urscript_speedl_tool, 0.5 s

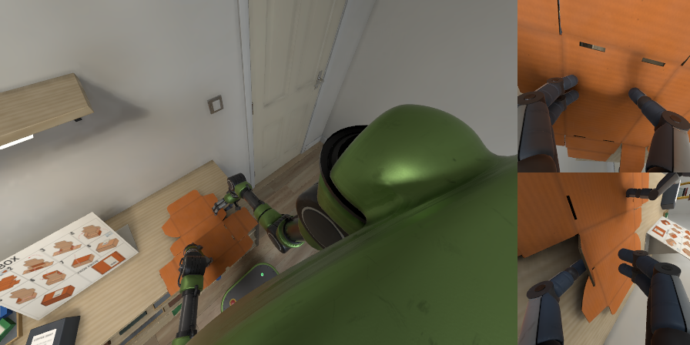R -217 906 364, -66 62 -43, -51 -79 -34, 42, tips 0 -31 146, 12 28 147, -12 28 147. L -279 948 153, 7 99 13, -74 -4 67, 70, tips 0 44 145, 12 -43 147, -12 -43 147. Base. Camera 1771, 0 82 57, 100 0 0

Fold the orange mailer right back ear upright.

speedl(in_tool([0.009, 0.056, 0.057, 0.00, 0.01, -0.01]), a=5) # right
rq_move(176) # right
set_thumb([0.000, 0.002, 0.000]) # right
set_index([0.000, 0.000, 0.000]) # right
set_middle([0.000, 0.000, 0.000]) # right
speedl(in_tool([0.002, 0.000, 0.011, 0.05, 0.01, -0.01]), a=5) # left
rq_move(114) # left
set_thumb([0.000, 0.000, 0.000]) # left
set_index([0.000, 0.000, 0.000]) # left
set_middle([0.000, 0.000, 0.000]) # left
set_base([0.000, 0.000, 0.000])
